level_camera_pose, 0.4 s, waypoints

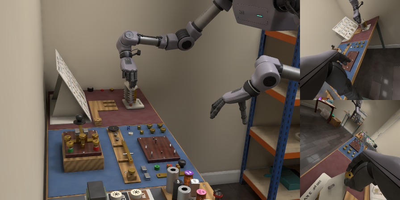R -67 586 1832, 1 100 -5, 33 -5 -94, 17, tips 15 32 124, 22 63 125, 5 64 125, -12 43 56, -28 40 51. L 329 532 1304, -5 100 2, 91 5 -42, 96, tips 15 12 123, 26 -105 124, 5 -106 125, -16 -106 122, -40 -102 103. Base. Camera 721, 2 34 94, 100 -5 0
R483647708501600495533495406017t500500500i500500500m500500500r500500500l500500500 L582633576495600502591505458096t500500500i500500500m500500500r500500500l500500500 B500500500

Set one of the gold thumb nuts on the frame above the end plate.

R484647708499600495482495402002t503519493i499490497m500489496r500499500l500499501 L582633576495600502591505459096
